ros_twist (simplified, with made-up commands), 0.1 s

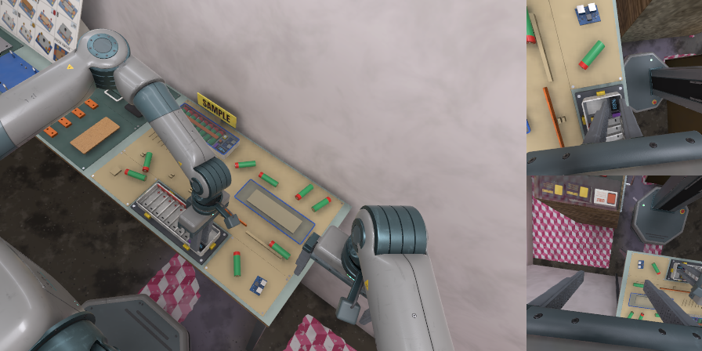R 419 -433 303, 0 0 -100, 0 100 0, 128. L 410 -105 41, -21 0 -98, -98 0 21, 23. Base. Camera 174 -385 949, 47 25 -84, 60 -80 9

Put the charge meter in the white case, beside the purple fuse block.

right_twist: {linear: {x: 0.000, y: 0.000, z: 0.000}, angular: {x: 0.00, y: 0.00, z: 0.00}}
right_gripper: {position: 0.128}
left_twist: {linear: {x: 0.000, y: 0.000, z: 0.000}, angular: {x: 0.00, y: 0.00, z: 0.00}}
left_gripper: {position: 0.031}
cmd_vel: {linear: {x: 0.000, y: 0.000}, angular: {z: 0.00}}
